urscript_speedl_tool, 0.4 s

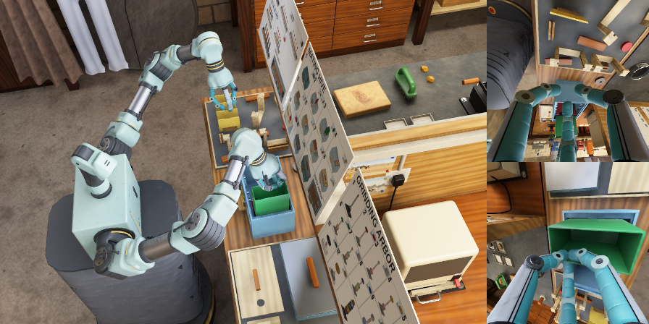R 22 1308 889, 36 93 2, -88 32 36, 2, tips 0 -8 147, 8 4 147, -8 6 148. L -140 1296 1230, 20 93 -31, 64 12 76, 25, tips 0 21 147, 18 -11 146, -18 -11 146. Base. Camera 1527, -5 80 60, 100 7 0

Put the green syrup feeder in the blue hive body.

speedl(in_tool([-0.003, 0.002, 0.016, -0.09, 0.06, 0.00]), a=5) # right
rq_move(255) # right
set_thumb([0.000, 0.000, 0.000]) # right
set_index([0.000, 0.000, 0.000]) # right
set_middle([0.000, 0.000, 0.000]) # right
speedl(in_tool([0.000, 0.000, 0.000, 0.00, 0.00, 0.00]), a=5) # left
rq_move(208) # left
set_thumb([0.000, 0.000, 0.000]) # left
set_index([0.000, 0.000, 0.000]) # left
set_middle([0.000, 0.000, 0.000]) # left
set_base([0.000, 0.000, 0.000])
